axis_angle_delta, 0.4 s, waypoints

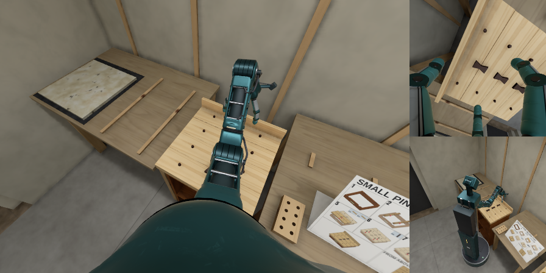R 614 -198 267, 3 -4 -100, -83 55 -5, 139, tips 0 -78 153, 67 39 153, -67 39 153. Base. Camera 102 -4 798, 58 -3 -82, -6 -100 0

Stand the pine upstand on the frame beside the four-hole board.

position: -0.1 0.0 0.1; rotation: 0.06 0.38 0.93 0.9; gripper: 14.8; thumb: 0.0 -0.6 -0.1; index: 0.6 0.3 -0.1; middle: -0.6 0.3 -0.1
base: 0.0 0.0 0.0
